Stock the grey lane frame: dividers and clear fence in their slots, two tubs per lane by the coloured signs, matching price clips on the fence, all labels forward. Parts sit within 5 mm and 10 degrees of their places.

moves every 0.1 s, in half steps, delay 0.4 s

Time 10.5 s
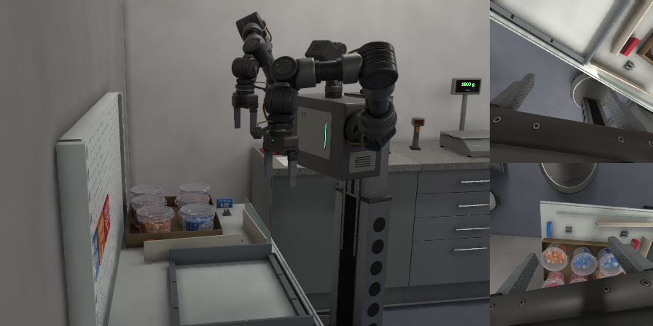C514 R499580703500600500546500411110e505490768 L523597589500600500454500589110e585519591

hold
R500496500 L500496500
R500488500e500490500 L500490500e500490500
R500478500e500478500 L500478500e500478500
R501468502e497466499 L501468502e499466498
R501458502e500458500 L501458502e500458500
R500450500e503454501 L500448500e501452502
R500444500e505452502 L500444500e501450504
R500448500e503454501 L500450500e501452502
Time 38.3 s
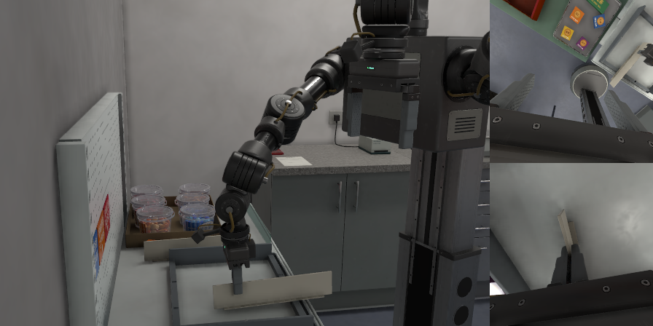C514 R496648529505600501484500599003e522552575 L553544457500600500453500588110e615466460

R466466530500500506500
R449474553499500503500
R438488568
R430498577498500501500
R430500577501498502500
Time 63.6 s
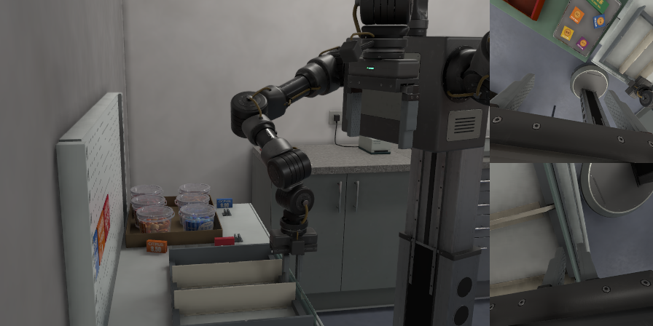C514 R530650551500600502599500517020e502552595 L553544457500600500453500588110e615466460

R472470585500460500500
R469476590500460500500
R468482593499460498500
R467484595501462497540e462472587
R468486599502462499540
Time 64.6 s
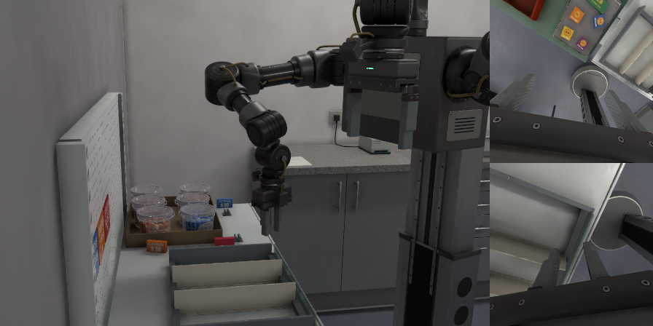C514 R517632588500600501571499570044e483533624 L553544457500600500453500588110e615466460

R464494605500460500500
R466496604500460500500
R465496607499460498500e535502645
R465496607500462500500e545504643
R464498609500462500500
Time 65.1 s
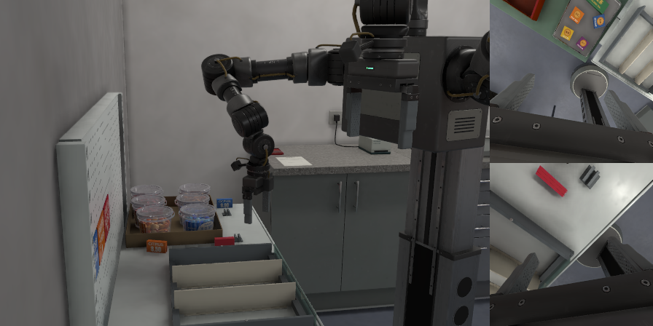C514 R508630615500600501543500590110e479528654 L553544457500600500453500588110e615466460

R464498605500462500500
R467498595500464500500
R474498580500468500500
R477500566501474502500e548504566
R480500556501480502500
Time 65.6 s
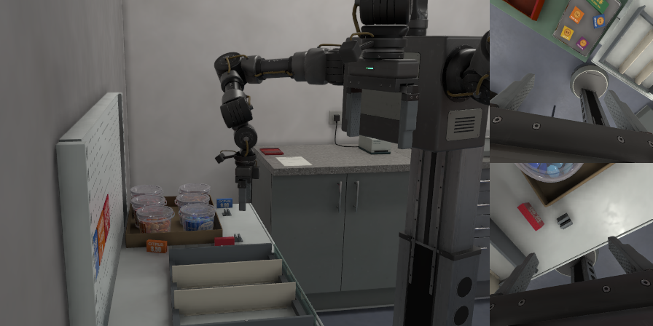C514 R499629643500600500509500600110e488527690 L553544457500600500453500588110e615466460

R482500554502482499500
R483498551500482500500
R490500531500488500500
R496500512
hold
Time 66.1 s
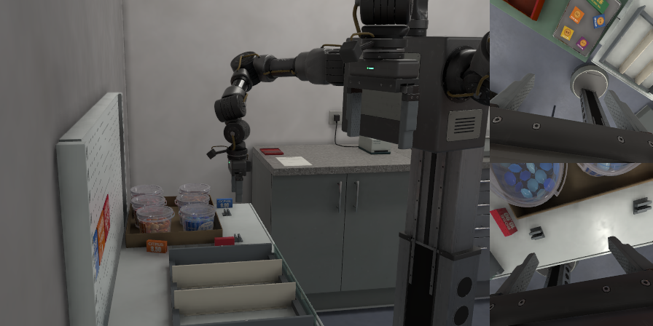C514 R492629662500600500485500599110e501527711 L553544457500600500453500588110e615466460

hold
hold
hold
B504500501
B516500503
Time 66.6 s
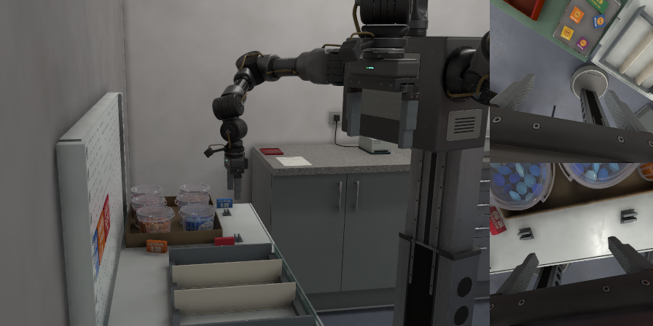C514 R490629667500600500478500598110e506526716 L553544457500600500453500588110e615466460

B532500506
B546500509
B554501511
B554501511
B549501509
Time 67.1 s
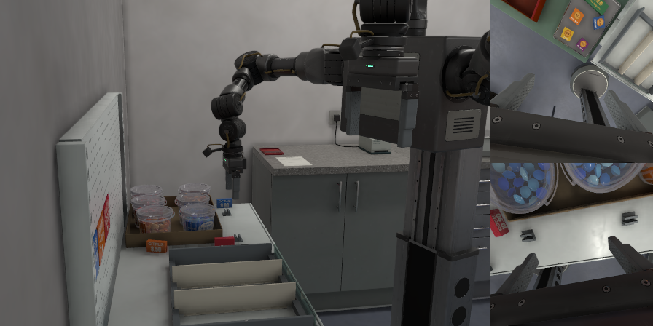C514 R488628665499600500478500597110e503526714 L552543456499600499453500588110e613466459

B537500505
B521500503
hold
hold
hold
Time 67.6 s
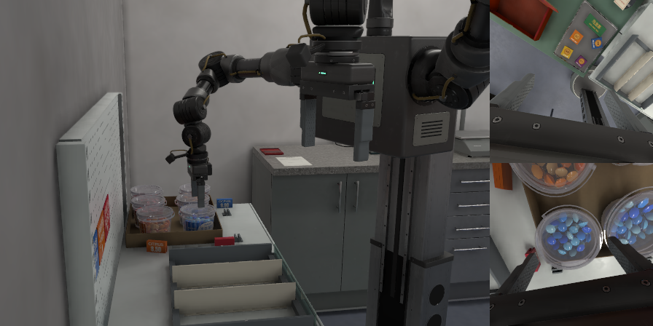C514 R460629646501600501474500597110e477526698 L531545438501600500449500586110e595466446

hold
hold
hold
hold
hold
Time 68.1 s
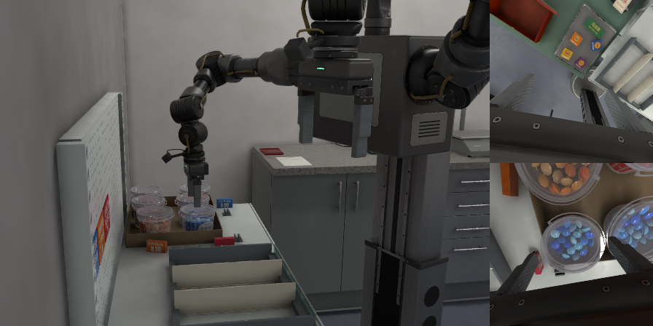C514 R459629646500600500474500597110e472526694 L531544438500600500449500586110e592466444

hold
hold
R487500494500494500500
R474502488500488500500
R467504485500482500500
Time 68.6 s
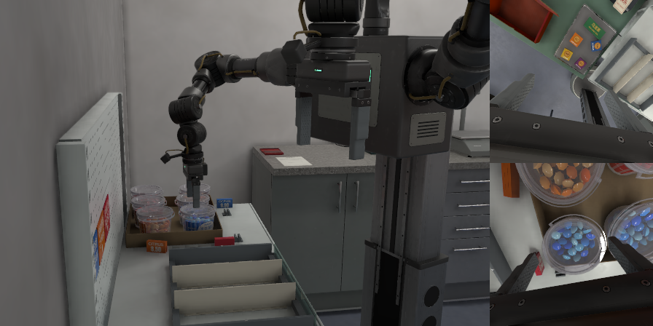C514 R458629645500600500474500597110e471526694 L530544438500600500449500586110e592466444

R469508486500480500500
R479510491500486500500
R490512495500490500500
R497522499
R498536501
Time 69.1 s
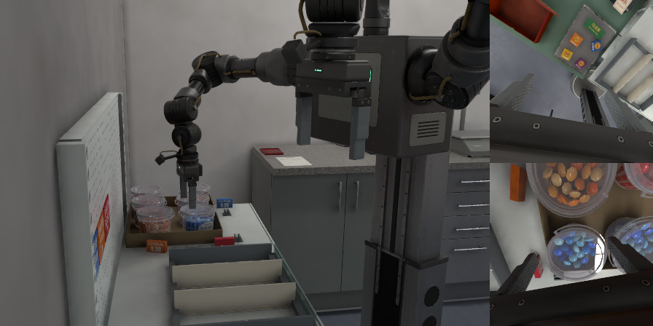C514 R453629643500600500465500594110e469526692 L530544437500600500449500586110e592466444

R500546500
R501548497
R503538497
R505522496
R508506497
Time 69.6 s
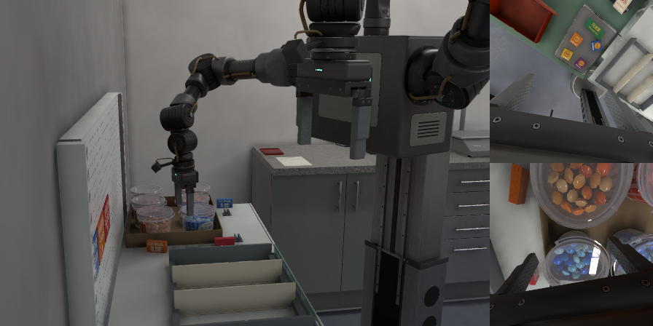C514 R451636642500600500459500591110e467529688 L530544438500600500449500586110e592466444

R508492497
R508480497
R505470496
R504464494
R508462493500498500500
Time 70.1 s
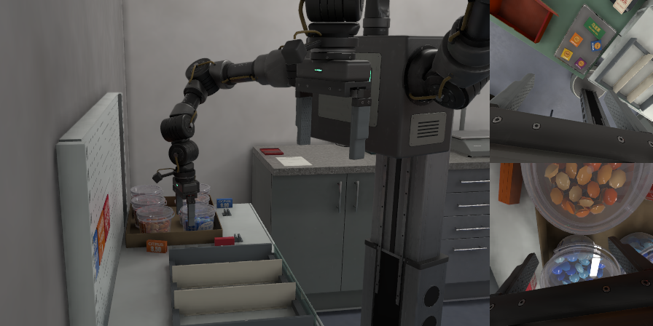C514 R452642641500600500459500591110e465533685 L530544438500600500449500586110e592466444

R515462490500492500500
R521462488500488500500e501482502
R525464482500484500500e497482497
R530466478500482500500
R535470474500482500500
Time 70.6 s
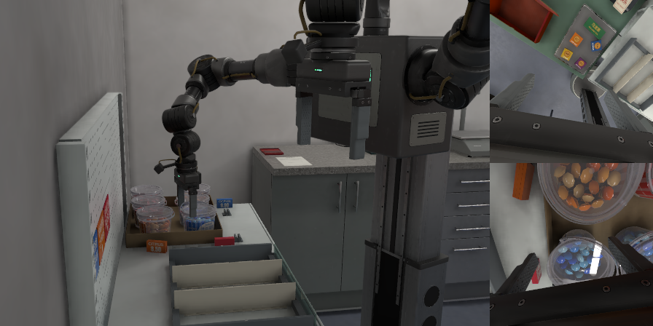C514 R454634640500600500458500591110e466530688 L530544438500600500449500586110e592466444

R534474477500482500460
R520486490499482498460
R505496507499482498460
R495504532500484500460
R492506548500486500460
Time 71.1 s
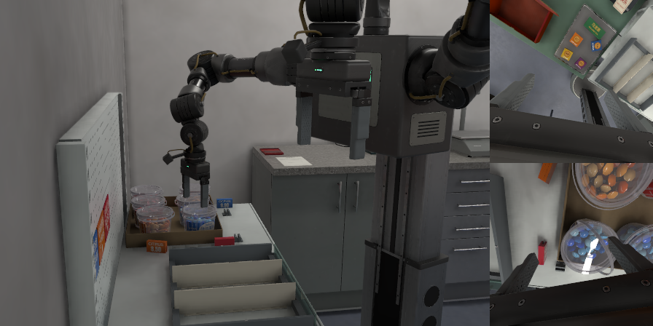C514 R462625635499600500445500583110e466526687 L530544438500600500449500586110e592466444

R497506555500490500460
R502504551500492500460
R505502532500496500463
R505502513
hold
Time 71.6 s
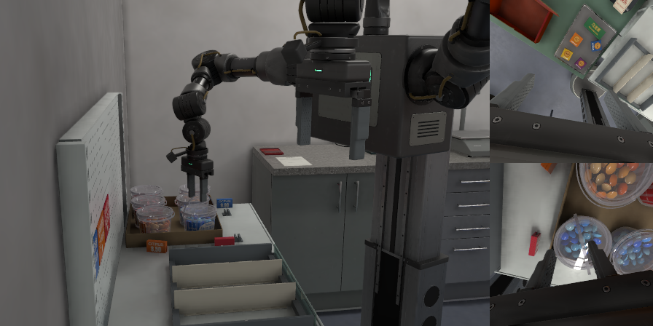C514 R462625640500600500433500575044e469525692 L530544438500600500449500586110e592466444

R502502499
hold
hold
R503480501
R502456499
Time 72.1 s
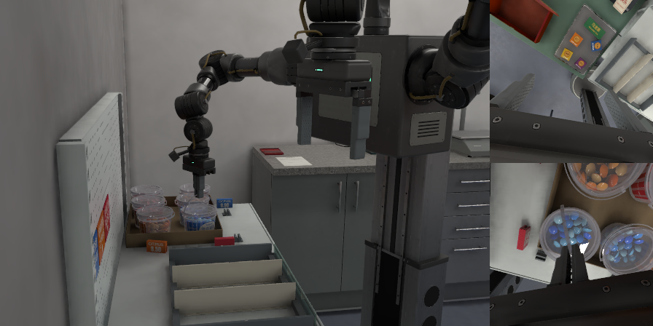C514 R463625646500600500432500573004e475526698 L530544437500600500449500586110e592466444

R501424487500492500500
R503406473500486500500
R506406447500480500500e472464470 Le500502500
R511422419500476500500e445452439
R511440398501474502500e427436406
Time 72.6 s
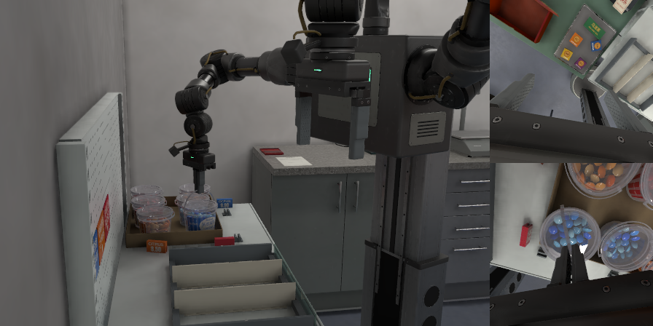C514 R463620646500600500431500573004e476525699 L530544438500600500449500586110e592466444

R512456389500476500500e427434389
R513466384500476500500e432442380
R517474385500476500500e441456370
R517480385498478501500e453466372
R517484385497480499500e465474370
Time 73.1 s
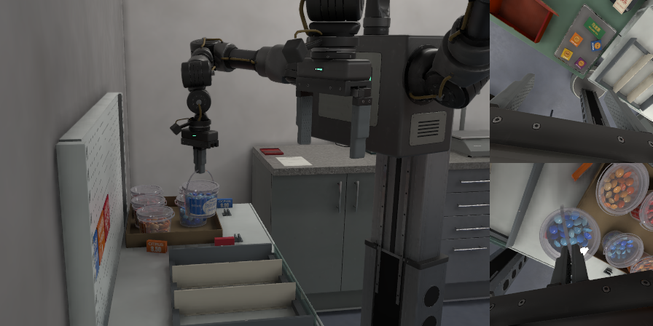C514 R465600628500600500419499558004e466514688 L530544438500600500449500586110e592466444

R515488384497480499500e475480370
R515492384500480500500
R516494383500480500500
R516496383500482500500
R515498384498482501500
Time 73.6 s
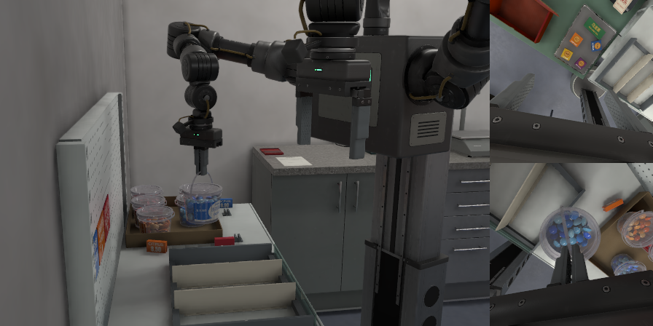C514 R469595598500600500409500541004e452503654 L530544438500600500449500586110e592466444

R515500386498480501500e515496386
R515500386498480501500
R516502383498480501500
R516504383500480500500
R515508384500480500500
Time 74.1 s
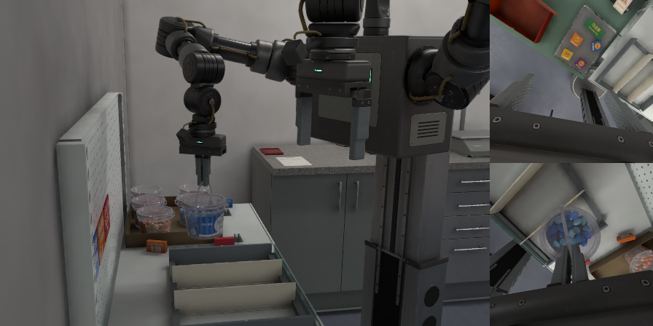C514 R473595568500600501403500524004e450501621 L530544437500600500449500586110e592466444

R515510386498480501500
R515514386498480501500
R514522388498478501500
R514532394498478501500
R510546413498478501500
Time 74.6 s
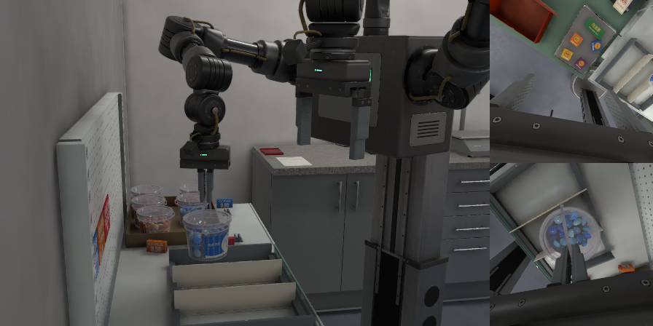C514 R477596538500600501400500506004e457503592 L530544437500600500449500586110e592466444

R507558438501480502500
R502564470501488502500
R499564492
R498564505
R498560505
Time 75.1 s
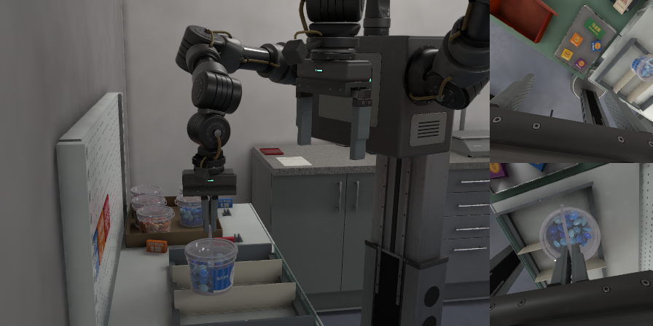C514 R481605511501600500401501487004e472510568 L530544437500600500449500586110e592466444

R499548503
R500536500
R500522500
R501512502
R499504503
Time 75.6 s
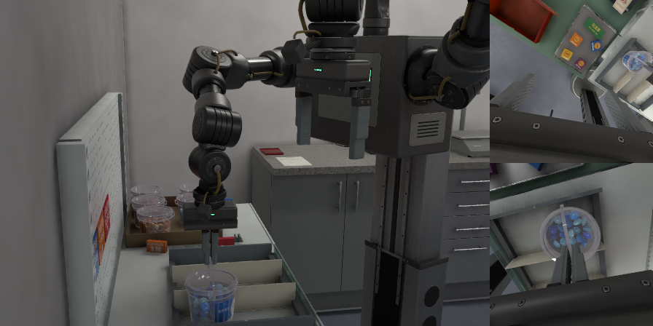C514 R481622509500600500401500483004e477522562 L530544438500600500449500586110e592466444

hold
R501502502
hold
R500504500502500499510
hold
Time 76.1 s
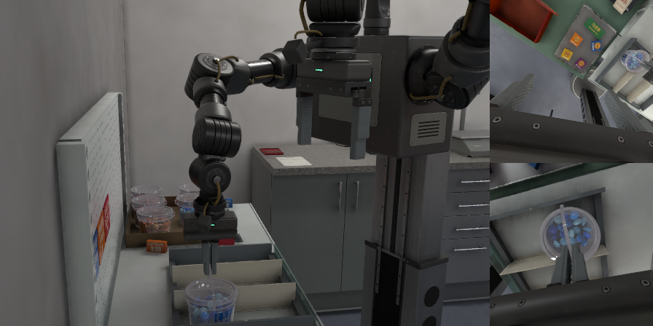C514 R481626509500600500401500483004e477526562 L530544438500600500449500586110e592466444

R501504502
hold
R496498501
R482496496
R465496492
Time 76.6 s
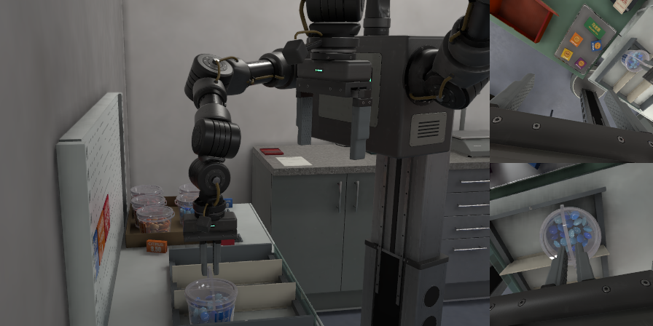C514 R481627509500600500401500483014e477527562 L530544437500600500449500586110e592466444

R451498488
R445502489
R448512492
R459524494e515536494
R473532497e517544489
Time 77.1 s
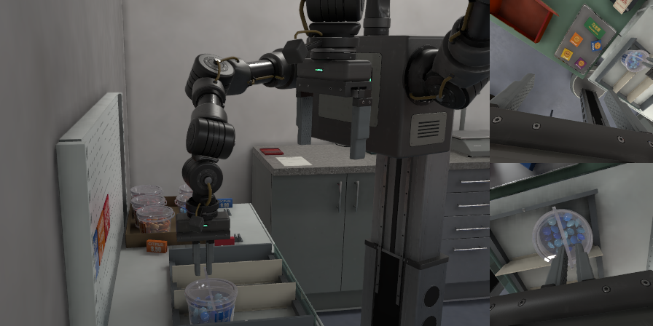C514 R476626508500600501401500483014e478527561 L530544438500600500449500586110e592466444

R480532499
R487526499
R493522498
R497510499
R498504501
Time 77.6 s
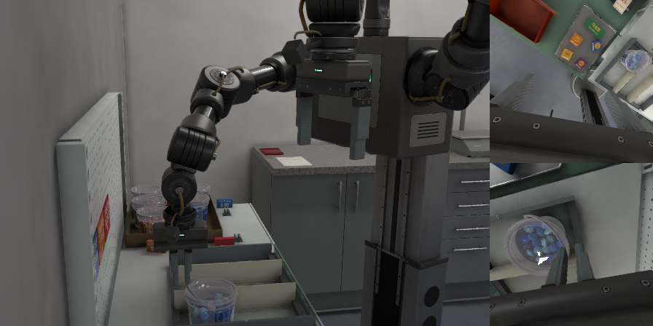C514 R465631506501600501401501483014e481534559 L530544437500600500449500586110e592466444

hold
hold
R499484509500504500500
R496468525500510500500
R490464559500518500500
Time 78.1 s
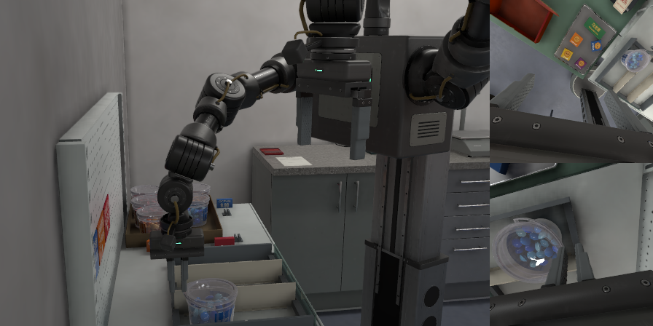C514 R464635505500600501401500483014e484538557 L530544437500600500449500586110e592466444

R487472590500526500540
R482480611500530500540
R482486618499528498540
R483490621499528498540
R484492617500528500540
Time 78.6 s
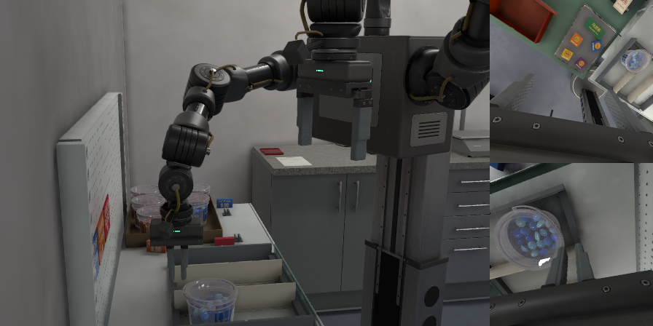C514 R463630513500600501400500492014e476533564 L530544437500600500449500586110e592466444

R484494619502530499540
R484496617502528499500
R482498620501528497500
R482500620499526498500
R482500620500526500500e485494614
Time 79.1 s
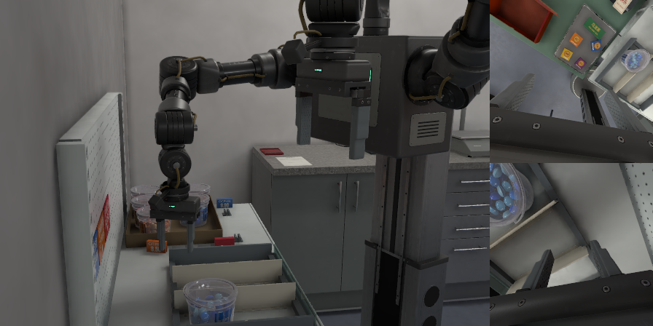C514 R458627543499600500402499518066e455528594 L530544438500600500449500586110e592466444

R482500620500528500500e492490612
R483500615502528499500
R484500617502526499500
R484500617500526500500
R484502617500526500500
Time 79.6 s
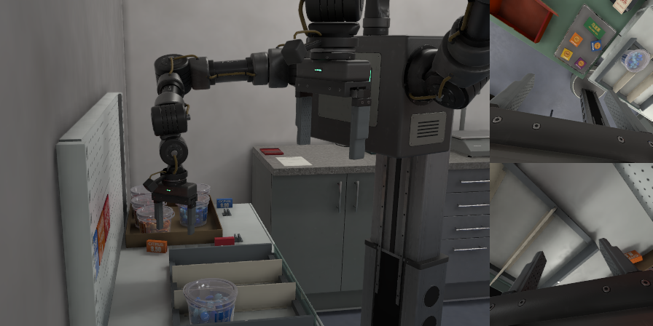C514 R453626574500600500409500542084e448528624 L530544438500600500449500586110e592466444

R484502617500528500500
R482502618502528499500
R482502618502526499500
R484502617500526500500e548494600
R484504613500526500500e547490587
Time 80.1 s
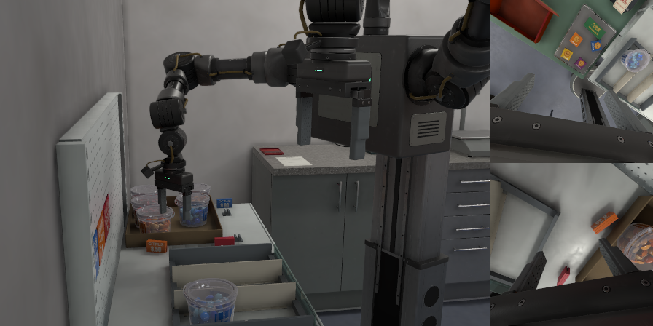C514 R449626604500600500422500563084e450526654 L530544438500600500449500586110e592466444

R485506608500526500500
R487506590500522500500
R489508574500520500500
R491508550500514500500
R494508530502510499500
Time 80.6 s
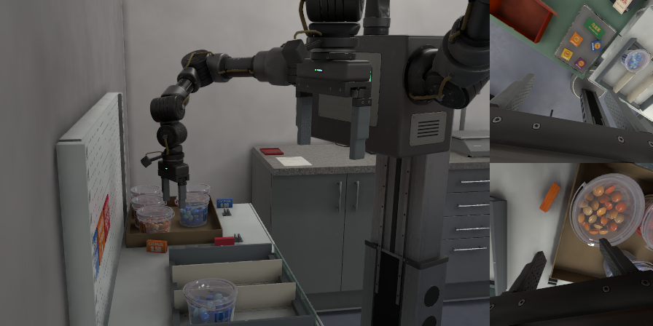C514 R444627635500600500440500580084e461525681 L530544438500600500449500586110e592466444

R497504514
hold
hold
hold
R500526500
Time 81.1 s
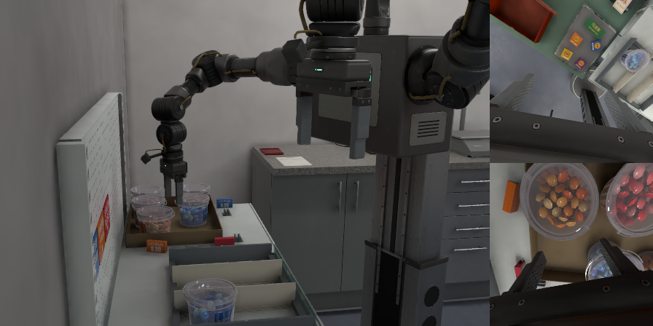C514 R442629649501600500451500587084e469526692 L530544438500600500449500586110e592466444

R499550498499500503500
R500560500
R497552499
R494538500
R494522500
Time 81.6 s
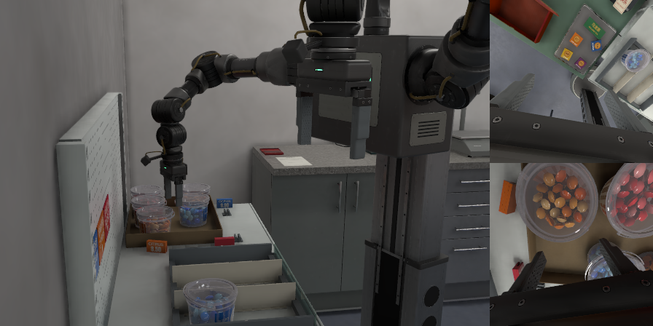C514 R442633650501600500451500587084e469526691 L530544438500600500449500586110e592466444

R494506500
R494494500
R494480500
R494470502
R492464503
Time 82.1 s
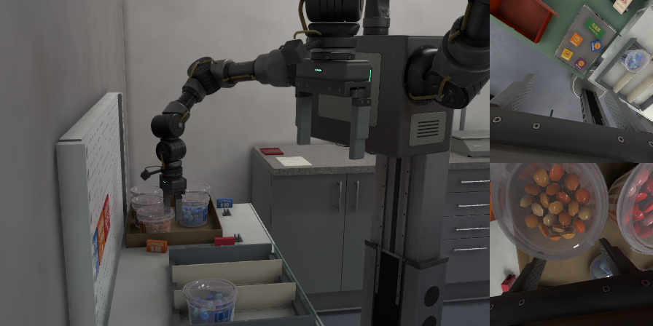C514 R441643650500600500451500587084e466531687 L530544438500600500449500586110e592466444

R491460503
R487462505
R481464507
R474466512
R471466513
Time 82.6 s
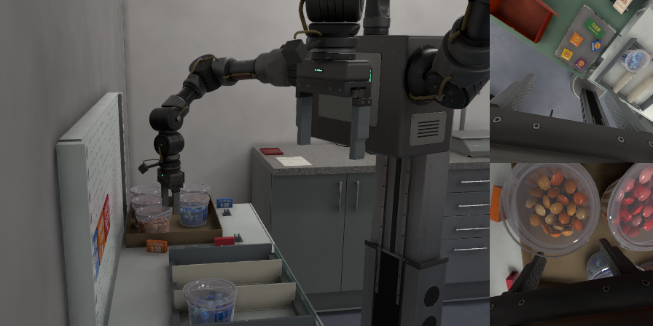C514 R439636650500600500451500587084e467529689 L530544438500600500449500586110e592466444

R465470515
R466476513500498500500e493486494
R480486499500484500500e490488489
R496496482500470500460
R501504463500462500460
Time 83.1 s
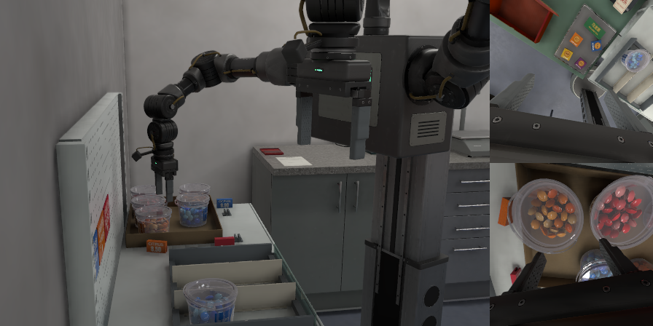C514 R433627653500600500451500587084e468526691 L530544438500600500449500586110e592466444

R497504452500460500460
R489504448500460500460
R486504456500460500460
R489502470500460500460
R494500483500460500472
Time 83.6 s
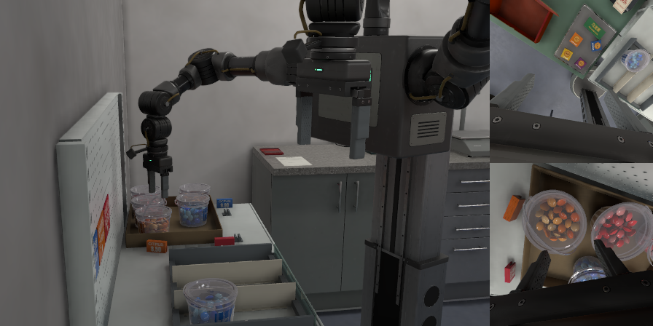C514 R429625649500600499434501575063e466524688 L530544438500600500449500586110e592466444

R497500492500466500500
R499500498500474500500
R500500500500486500500
hold
hold
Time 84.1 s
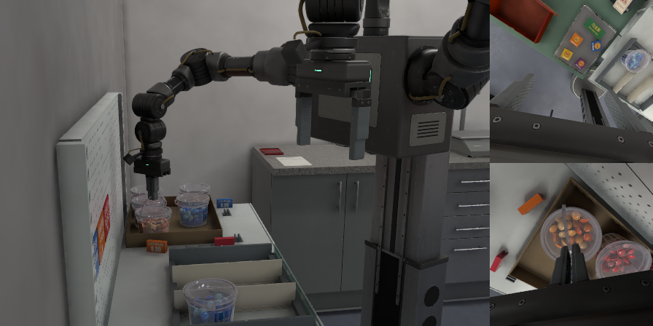C514 R427626640500600500412500547004e461524680 L530544437500600500449500586110e592466444

R502482499500504500500
R502464499500512500500
R502448495501522502500
R507438489500530500500
R510438481500536500500e503472503
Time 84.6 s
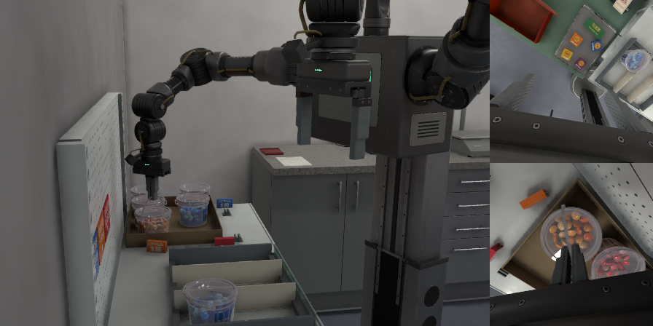C514 R427626640500600500408500539004e460524679 L530544438500600500449500586110e592466444

R512442474500538500500e500472500
R514448469500540500500
R517454464500540500500
R521462460500540500500
R522464456500538500500e490476478
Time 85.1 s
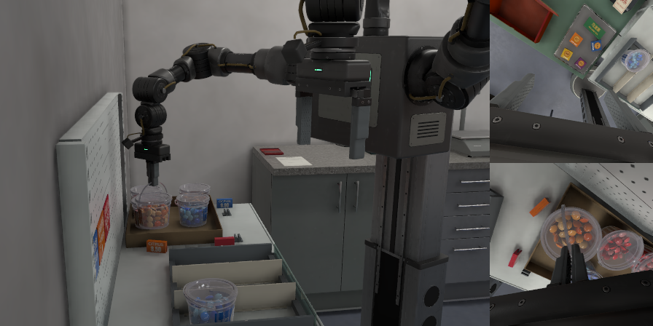C514 R428612638500600500420500560004e462519682 L530544438500600500449500586110e592466444

R525468452500540500500e488468473
R525470448500540500500
R527474447500540500500
R529480445500538500500e485474465
R530484442500540500500e483470455
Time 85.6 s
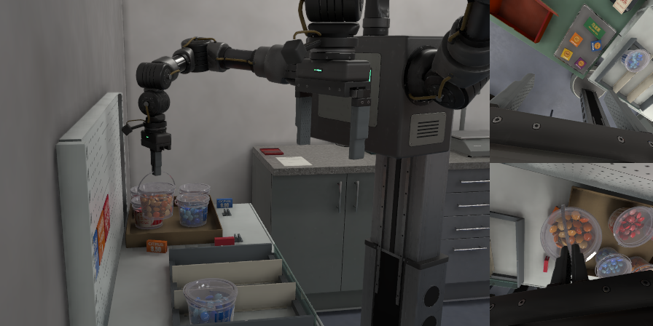C514 R433602628500600500446500584004e460514678 L530544438500600500449500586110e592466444

R532484437500540500500e482476451
R534486436500540500500e483488453
R533488434498540501500e484490444
R534490432500540500500e483486442
R536492429500540500500e484474429
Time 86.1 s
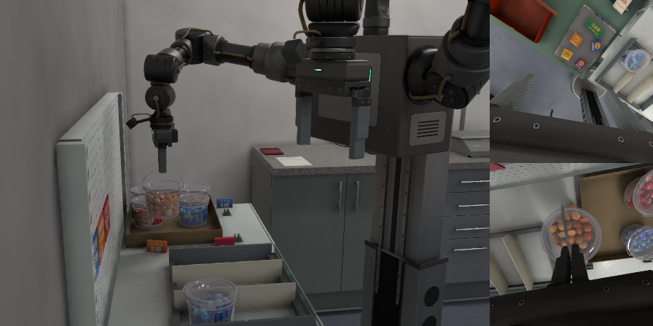C514 R440597613500600500479500598004e456507669 L530544438500600500449500586110e592466444

R536496429500540500500e487478424
R536496429500540500500e488486428
R538498429500540500500e490496427
R537498427500540500500e492498426
R536500429500540500500e494500427
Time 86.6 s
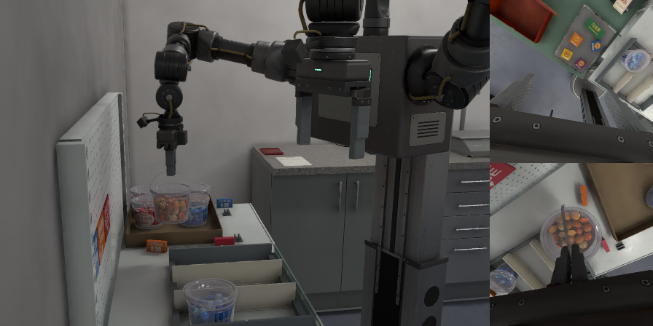C514 R449595596500600500515500599004e452503653 L530544438500600500449500586110e592466444

R534500430498538501500e498502426
R534502432498538501500e501504427
R536504431500540500500e503506427
R535506434500540500500e506510425
R533508434500540500500e508508431
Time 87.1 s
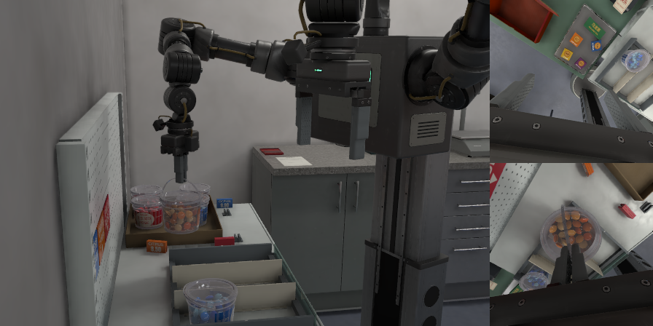C514 R458595577500600501548500587004e449501633 L530544438500600500449500586110e592466444

R530510438500540500500
R530510442500540500500
R529514445498538501500e514512439
R527520447498538501500e518500440
R525524452500540500500e519506442
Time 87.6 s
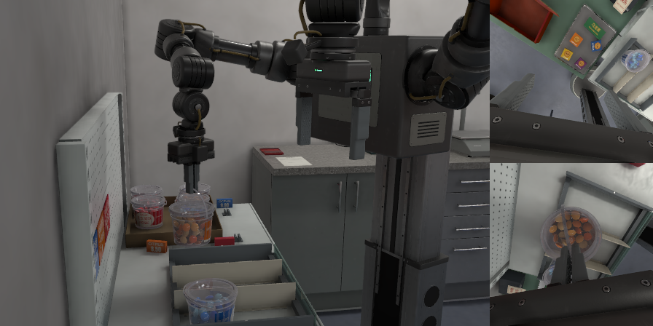C514 R467597559500600501576500565004e450503614 L530544437500600500449500586110e592466444

R523528457500540500500e514522452
R516536468500536500500e507532467
R510544481500528500500e505538475
R504552492500516500500e503544484
R502560499e499548492
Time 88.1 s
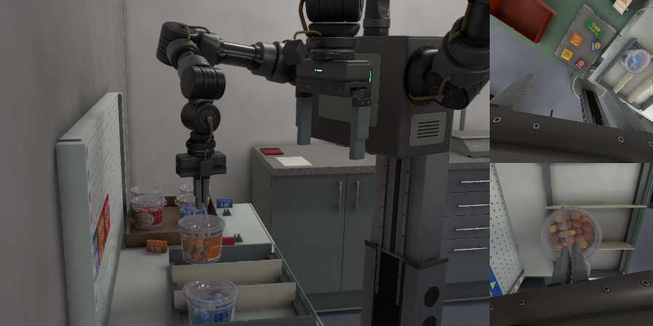C514 R474602546500600501594500534004e455506598 L530544437500600500449500586110e592466444

R501562502e499558496
R501556502e500550496
R500548500e502540495
R500534500e503522497
R503522501
